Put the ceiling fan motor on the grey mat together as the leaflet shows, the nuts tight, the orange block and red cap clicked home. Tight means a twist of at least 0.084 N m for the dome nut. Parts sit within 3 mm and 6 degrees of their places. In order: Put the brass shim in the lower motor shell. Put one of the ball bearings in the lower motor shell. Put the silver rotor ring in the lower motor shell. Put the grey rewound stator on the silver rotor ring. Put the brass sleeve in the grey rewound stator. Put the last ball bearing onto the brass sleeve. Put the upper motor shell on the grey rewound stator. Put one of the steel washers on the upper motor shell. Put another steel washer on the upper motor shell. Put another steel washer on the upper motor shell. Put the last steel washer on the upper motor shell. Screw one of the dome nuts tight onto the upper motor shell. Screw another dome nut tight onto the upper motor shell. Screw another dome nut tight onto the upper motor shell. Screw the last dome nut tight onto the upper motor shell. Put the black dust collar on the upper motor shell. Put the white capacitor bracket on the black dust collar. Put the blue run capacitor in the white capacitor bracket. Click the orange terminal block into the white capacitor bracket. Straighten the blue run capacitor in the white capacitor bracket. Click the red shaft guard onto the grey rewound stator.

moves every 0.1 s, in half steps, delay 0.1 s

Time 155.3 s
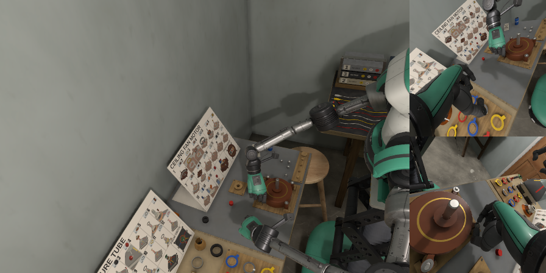C544 R525794446501600507511507401008t518530606i518561607m506544569r490541561l479540555e594715481 L515761384515599509552500415031t516485607i516422608m506456575r490460566l478461559e576683305

R501498502i499504500m500500504l500499503
Rm500500504r500500502
Rr499500502l500500502
R499494498l500500502
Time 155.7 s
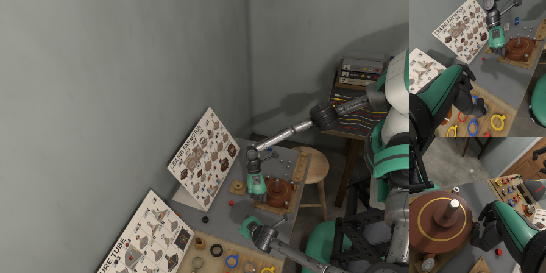C544 R525794447501600507511507401013t518527606i517566607m506543573r490541564l479539558e595715481 L515760384515599509552500415031t516485607i516422608m506456575r490460566l478461559e576683305

R499486498r500500502
R501474507500502500500
R505466519500506500500r500499501
R510472548498514501500
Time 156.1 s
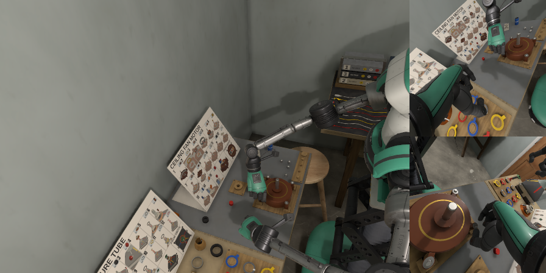C544 R525790448501600507510507401013t518527606i517566607m506543574r490541565l478539560e595715484 L515761384515599509552500415031t516485607i516422608m506456575r490460566l478461559e576683305

R517486579497524500500
R522498598497532500500e552508594
R525500601496532501500e557504587
R529504597496532501500e563504578
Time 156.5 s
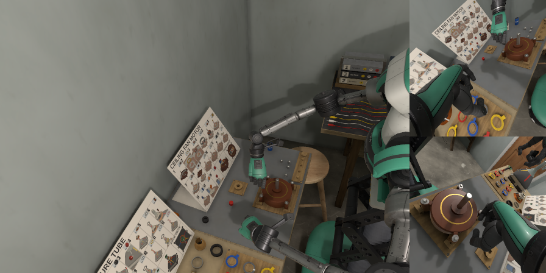C544 R529788464501600506492506401013t518527606i517566607m506543574r490540566l478539560e603717502 L515761384515599509552500415031t516485607i516422608m506456575r490460566l478461559e576683305

R535506595497534500500
R544512590497534500500
R552516587498532501500
R561522582498532501500
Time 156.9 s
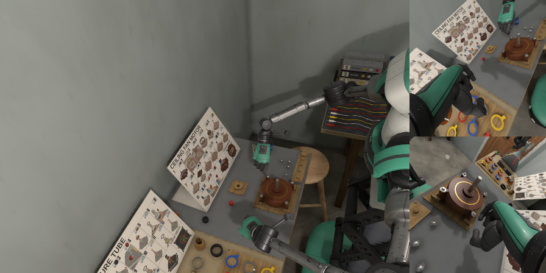C544 R537789484501600503467503405013t518527606i517566607m506543574r490540566l478539560e618718518 L515761384515599509552500415031t516485607i516422608m506456575r490460566l478461559e576683305

R564524577498532501500
R568524571498532501500e585490542
R568524569498532501500e581486537
R557528555498524501500e563492524
